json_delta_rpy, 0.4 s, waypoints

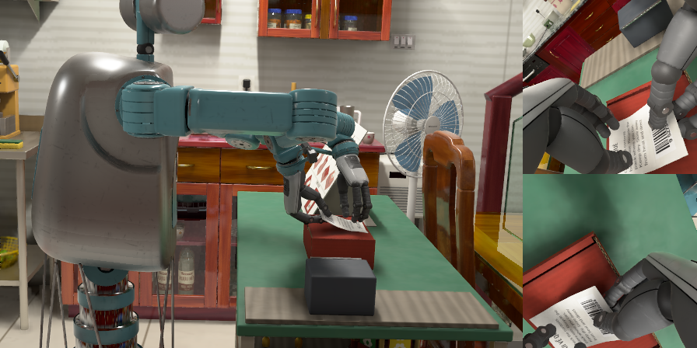R 494 -38 103, 85 13 -50, -51 5 -86, 0, tips 15 40 124, 21 51 125, 3 49 125. L 558 -42 106, 2 0 -100, -23 97 0, 30, tips 15 -25 125, 21 -69 125, 4 -69 126. Base. Camera -10 -1625 510, 21 96 -19, 98 -21 4

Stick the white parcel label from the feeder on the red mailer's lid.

{"right": {"position": {"x": 1.2, "y": -0.7, "z": -0.2}, "rotation": {"roll": 0.4, "pitch": 3.3, "yaw": 0.7}, "thumb": {"thumb_x": 0.6, "thumb_y": 11.2, "thumb_z": -4.3}, "index": {"index_x": -0.6, "index_y": -5.9, "index_z": -2.6}, "middle": {"middle_x": 0.9, "middle_y": -4.4, "middle_z": -2.3}}, "left": {"position": {"x": -0.8, "y": 1.1, "z": -16.6}, "rotation": {"roll": 0.0, "pitch": 0.1, "yaw": 0.0}, "thumb": {"thumb_x": 0.2, "thumb_y": 0.5, "thumb_z": -0.2}, "index": {"index_x": 0.0, "index_y": -0.2, "index_z": 0.0}}, "base": {"forward": 0.1, "left": 0.0, "turn_left": 0.0}}
